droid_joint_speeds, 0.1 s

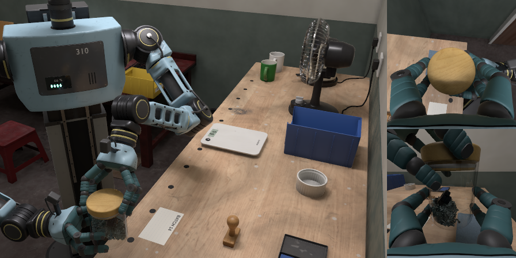R joints 55 40 -95 87 -121 -33 -87, 550 -1 926, 54 84 11, 84 -54 0, 71, tips 19 -43 130, 19 44 131, -19 44 131, -19 -43 131. L joints 43 22 -45 110 -144 78 -71, 548 2 989, 56 -43 -71, -62 -79 0, 73, tips 19 44 131, 19 -45 131, -19 -45 131, -19 45 131. Torso joints 695. Camera 1196 -66 1527, -81 33 -49, 38 93 1

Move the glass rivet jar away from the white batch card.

[0.00, 0.00, 0.00, 0.00, 0.00, 0.00, 0.00, 0.50, 0.000, 0.000, 0.000, 0.000, 0.000, 0.000, 0.000, 0.000, 0.000, 0.000, 0.000, 0.000, 0.00, 0.00, 0.00, 0.00, 0.00, 0.00, 0.00, 0.35, 0.010, 0.004, 0.000, 0.000, -0.054, -0.001, 0.000, -0.041, -0.010, 0.000, -0.012, 0.000, 0.000]
